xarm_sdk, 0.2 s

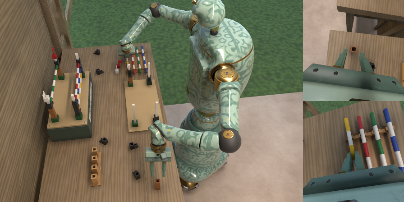R 484 -432 36, -1 -50 -87, -100 1 0, 11. L 411 512 101, 7 49 -87, 99 -14 0, 38. Base. Camera 517 1054 1188, -9 -67 -74, -99 14 0
right.set_servo_cartesian([484.4, -432.0, 35.6, 179.7, -30.1, -90.4])
right.set_gripper_position(84)
left.set_servo_cartesian([411.1, 511.7, 101.4, -179.9, -29.8, 82.1])
left.set_gripper_position(296)
base.move(0.0, 0.0, 0.0)

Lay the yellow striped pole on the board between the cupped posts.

right.set_servo_cartesian([483.4, -427.8, 73.1, 179.7, -30.1, -90.4])
right.set_gripper_position(51)
left.set_servo_cartesian([410.9, 511.8, 101.6, -179.9, -29.8, 82.1])
base.move(0.2, 0.0, 0.0)
